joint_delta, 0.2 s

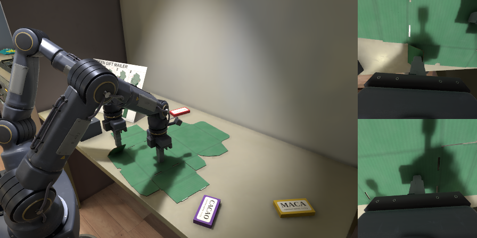R joints -14 40 -2 91 -23 55 27, 503 -122 15, 1 0 -100, 1 -100 0, 0. L joints -38 32 -4 104 -17 57 47, 387 14 65, 0 1 -100, 3 -100 -1, 0. Torso joints 403. Base. Camera 129 -807 599, 50 73 -46, 82 -57 -2

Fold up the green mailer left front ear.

R503507498506498491501501 L490532503492501479517501 B500500500
